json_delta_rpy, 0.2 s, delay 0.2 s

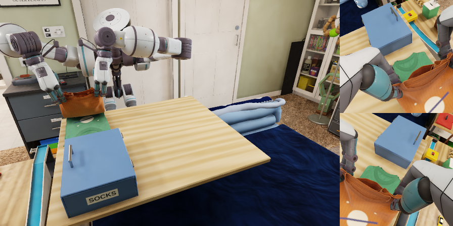R 719 -295 1047, -38 17 -91, 92 14 -36, 0, tips 21 45 155, 26 66 155, 6 65 154. L 706 -139 1044, -36 -23 -90, -93 -2 38, 0, tips 20 -43 155, 29 -64 155, 5 -60 154. Base. Camera 1691 -99 1407, -85 27 -46, 32 95 -2

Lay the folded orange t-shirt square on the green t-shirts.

{"right": {"position": {"x": 10.8, "y": 0.8, "z": -13.1}, "rotation": {"roll": -0.2, "pitch": 2.0, "yaw": 0.0}}, "left": {"position": {"x": 10.9, "y": 0.7, "z": -12.5}, "rotation": {"roll": -0.4, "pitch": 2.0, "yaw": -0.1}}}
